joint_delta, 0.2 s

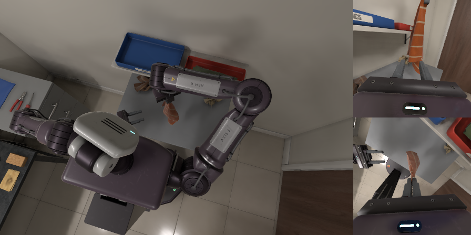R joints 126 19 -108 117 -71 30 147, 368 -37 1208, -4 -3 -100, 63 -78 0, 2. L joints 7 68 -86 110 40 34 37, 308 114 1015, 57 -82 -1, -82 -57 0, 38. Torso joints 900. Base. Camera 66 -163 2041, 27 8 -96, 27 -96 0

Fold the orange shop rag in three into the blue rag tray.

R500500500501500500500501 L500500500500500500500500
